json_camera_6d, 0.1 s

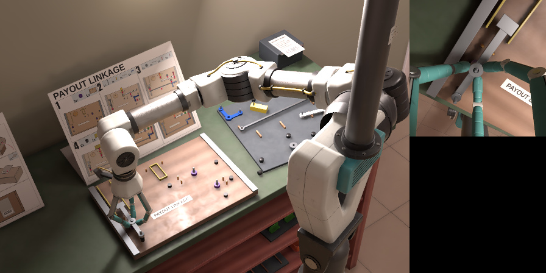R -196 232 1709, 3 69 73, 80 -46 40, 17, tips 0 -19 199, 13 7 199, -10 5 199. Base. Camera 1395, -4 -72 -70
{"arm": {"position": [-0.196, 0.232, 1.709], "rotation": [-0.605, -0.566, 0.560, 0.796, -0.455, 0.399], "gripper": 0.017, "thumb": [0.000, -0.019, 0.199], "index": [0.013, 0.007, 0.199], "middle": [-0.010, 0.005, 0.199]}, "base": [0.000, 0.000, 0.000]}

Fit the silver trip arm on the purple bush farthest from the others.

{"arm": {"position": [-0.196, 0.237, 1.713], "rotation": [-0.605, -0.566, 0.560, 0.796, -0.455, 0.400], "gripper": 0.002, "thumb": [0.000, -0.012, 0.197], "index": [0.007, 0.000, 0.196], "middle": [-0.007, 0.002, 0.197]}, "base": [0.000, 0.000, 0.000]}
